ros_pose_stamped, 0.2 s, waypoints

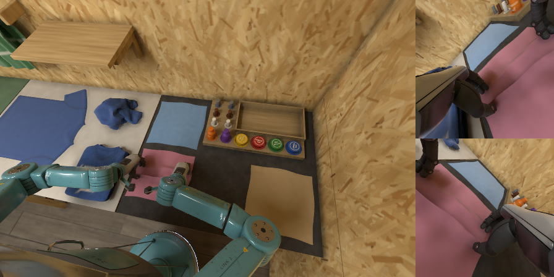R 445 -145 16, -4 0 -100, 100 -1 -4, 37, tips 15 20 124, 21 72 125, 4 72 125. L 444 53 16, -3 0 -100, -100 -1 3, 37, tips 15 -20 124, 21 -73 125, 4 -73 125. Base. Camera 248 -334 781, 46 15 -88, 19 -98 -6
right_pose: {position: {x: 0.4446, y: -0.1445, z: 0.0158}, orientation: {x: -0.710, y: -0.704, z: 0.013, w: 0.014}}
right_gripper: {position: 0.0366}
right_thumb: {thumb_x: 0.0153, thumb_y: 0.0205, thumb_z: 0.1242}
right_index: {index_x: 0.0209, index_y: 0.0721, index_z: 0.1254}
right_middle: {middle_x: 0.0043, middle_y: 0.0720, middle_z: 0.1249}
left_pose: {position: {x: 0.4440, y: 0.0526, z: 0.0156}, orientation: {x: 0.711, y: -0.703, z: -0.010, w: 0.013}}
left_gripper: {position: 0.0372}
left_thumb: {thumb_x: 0.0152, thumb_y: -0.0204, thumb_z: 0.1240}
left_index: {index_x: 0.0209, index_y: -0.0727, index_z: 0.1251}
left_middle: {middle_x: 0.0040, middle_y: -0.0726, middle_z: 0.1249}
base: {forward: 0.0000, left: 0.0000, turn_left: 0.000}

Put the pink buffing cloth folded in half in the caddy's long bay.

right_pose: {position: {x: 0.4423, y: -0.1439, z: 0.0117}, orientation: {x: -0.709, y: -0.704, z: 0.017, w: 0.018}}
right_gripper: {position: 0.0316}
right_thumb: {thumb_x: 0.0153, thumb_y: 0.0255, thumb_z: 0.1242}
right_index: {index_x: 0.0211, index_y: 0.0671, index_z: 0.1254}
right_middle: {middle_x: 0.0046, middle_y: 0.0682, middle_z: 0.1259}
left_pose: {position: {x: 0.4424, y: 0.0527, z: 0.0116}, orientation: {x: 0.711, y: -0.703, z: -0.014, w: 0.015}}
left_gripper: {position: 0.0325}
left_thumb: {thumb_x: 0.0152, thumb_y: -0.0244, thumb_z: 0.1240}
left_index: {index_x: 0.0208, index_y: -0.0687, index_z: 0.1251}
left_middle: {middle_x: 0.0040, middle_y: -0.0686, middle_z: 0.1249}
